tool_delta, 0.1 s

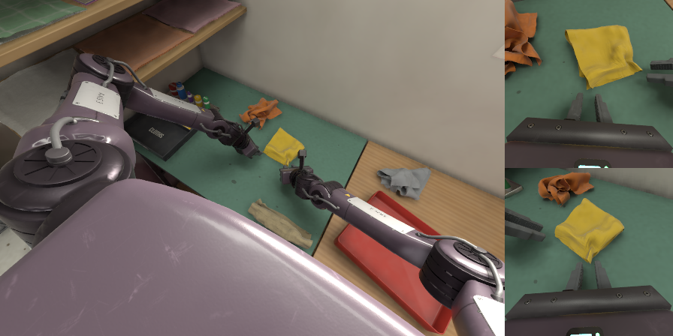R 148 706 415, -8 69 72, 99 0 12, 22. L 22 704 500, 49 83 26, 47 0 -88, 22. Base. Head 35 59. Camera 744, 0 86 51, 100 0 0

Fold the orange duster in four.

R505501484498498501500 L503498485502498498500 B500500500
